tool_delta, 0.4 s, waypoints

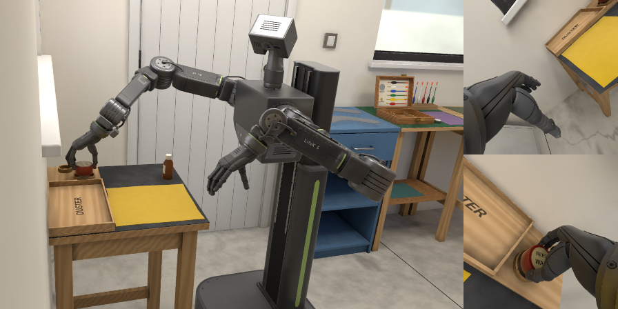R -426 588 1399, 0 100 0, -94 0 -35, 49, tips 13 5 105, 18 66 105, 3 68 105, -11 62 102, -23 64 92. L 36 485 1094, 0 100 0, 93 0 36, 81, tips 13 10 103, 18 -89 104, 3 -90 105, -11 -90 102, -24 -88 86. Base. Camera 642, 3 34 94, 100 -9 0

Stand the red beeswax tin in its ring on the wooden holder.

R499499504500500500485t500519499i500489498m500494499r500497499l500500500 L500500500500500500500 B500500500
